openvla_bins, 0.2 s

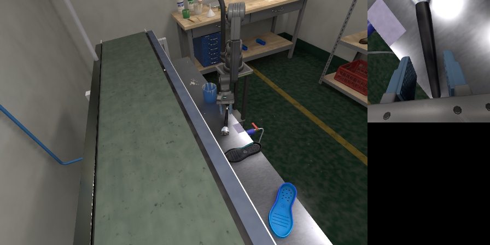R 246 -62 1092, 11 96 24, -95 3 32, 40. Camera 802, -14 -70 -70

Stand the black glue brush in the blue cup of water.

130 136 135 128 128 128 108
